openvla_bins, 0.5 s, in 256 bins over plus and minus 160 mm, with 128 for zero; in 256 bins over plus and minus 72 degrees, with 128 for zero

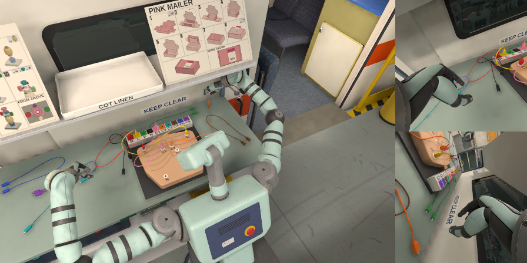R 59 -212 1436, -37 27 89, -90 14 -42, 16, tips 13 19 105, 13 59 105, 6 37 62. L -448 171 1065, 35 38 86, 62 59 -52, 16, tips 13 -19 104, 13 -59 105, 5 -37 62. Base. Camera 1096, -2 -65 -76

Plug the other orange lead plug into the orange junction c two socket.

142 149 188 161 143 127 51 128 128 128 128 128 128 128 128 128 128 128 128 128 128 128 50 128 128 128 128 128 128 128 128 128 128 128 128
